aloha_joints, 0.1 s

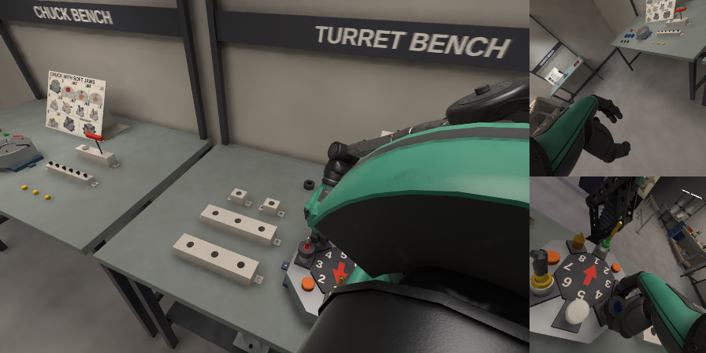R joints 75 95 -115 79 134 -72 -130, 217 -529 118, -2 -2 -100, -8 100 -2, 33, tips 15 21 124, 25 69 125, 7 71 125, -10 40 59, -21 40 53. L joints 104 87 -85 109 83 -74 23, 455 406 448, -1 0 -100, -100 -1 1, 43, tips 15 -17 125, 24 -76 125, 6 -76 125, -10 -41 66, -22 -39 59. Torso joints 425. Base. Head -51 38. Camera 56 -67 677, 49 -61 -62, -78 -63 0
[1.809, 1.526, -1.481, 1.900, 1.440, -1.284, 0.399, 0.45, 0.015, -0.017, 0.125, 0.024, -0.076, 0.125, 0.006, -0.076, 0.125, -0.010, -0.041, 0.066, -0.022, -0.039, 0.059, 1.311, 1.652, -2.010, 1.386, 2.340, -1.248, -2.273, 0.35, 0.015, 0.021, 0.124, 0.025, 0.069, 0.125, 0.007, 0.071, 0.125, -0.010, 0.040, 0.059, -0.021, 0.040, 0.053, 0.425, 0.000, 0.000, 0.000, -0.894, 0.664]

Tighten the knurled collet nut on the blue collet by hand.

[1.812, 1.523, -1.478, 1.898, 1.442, -1.290, 0.398, 0.45, 0.015, -0.017, 0.125, 0.024, -0.076, 0.125, 0.006, -0.076, 0.125, -0.010, -0.041, 0.066, -0.021, -0.039, 0.059, 1.312, 1.699, -2.016, 1.417, 2.392, -1.177, -2.176, 0.19, 0.018, 0.049, 0.117, 0.022, 0.056, 0.122, 0.006, 0.057, 0.121, -0.010, 0.041, 0.057, -0.021, 0.041, 0.052, 0.423, 0.000, 0.000, 0.000, -0.894, 0.664]
